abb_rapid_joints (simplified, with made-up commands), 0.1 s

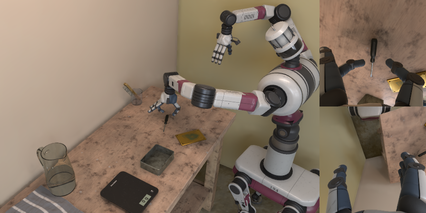R joints 151 7 65 81 -38 -87 -30, 496 8 304, 0 0 -100, 0 100 0, 126, tips 0 -75 145, 23 74 147, 0 74 147, -23 74 147. L joints 131 56 49 92 102 73 -118, 592 405 58, 8 5 -100, -84 -54 -9, 47, tips 0 40 139, 23 -98 133, 0 -24 131, -23 -101 131. Torso joints 169. Camera -363 1520 1144, 55 -60 -58, -74 -67 0
T_ROB_R: MoveAbsJ [150.8,7.3,64.9,80.5,-37.9,-87.1,-30.0], v10, fine, tool0;
T_ROB_R: g_MoveTo 126.1;
T_ROB_R: Set_thumb [0.0,-75.3,145.1];
T_ROB_R: Set_index [23.0,73.6,146.7];
T_ROB_R: Set_middle [0.0,73.6,146.7];
T_ROB_R: Set_ring [-23.0,73.6,146.7];
T_ROB_L: MoveAbsJ [130.9,55.7,48.8,91.7,102.3,72.7,-118.2], v10, fine, tool0;
T_ROB_L: g_MoveTo 46.8;
T_ROB_L: Set_thumb [0.0,40.0,138.8];
T_ROB_L: Set_index [23.0,-97.8,133.4];
T_ROB_L: Set_middle [0.0,-24.4,130.6];
T_ROB_L: Set_ring [-23.0,-100.5,131.1];
Set_torso [169.2];

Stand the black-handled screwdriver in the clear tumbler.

T_ROB_L: g_MoveTo 34.7;
T_ROB_L: Set_thumb [0.0,29.0,128.8];
T_ROB_L: Set_index [23.0,-101.8,129.5];
T_ROB_L: Set_middle [0.0,-23.0,130.4];
T_ROB_L: Set_ring [-23.0,-102.2,129.1];
